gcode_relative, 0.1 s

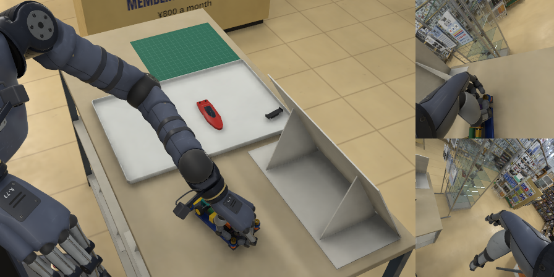R 472 -189 468, 0 0 -100, 100 0 0, 96, tips 15 -12 123, 21 106 124, 4 106 125, -13 107 122, -28 104 102. L 573 194 44, 1 1 -100, -100 2 -1, 7, tips 18 -31 106, 18 -63 108, 6 -44 73, -10 -40 64, -21 -38 58. Base. Camera 789 -417 1010, -30 65 -70, 91 42 0

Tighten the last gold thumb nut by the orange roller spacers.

T2 G91 G1 X0.0 Y0.0 Z0.0 A0.0 B0.0 C4.1 S7.2
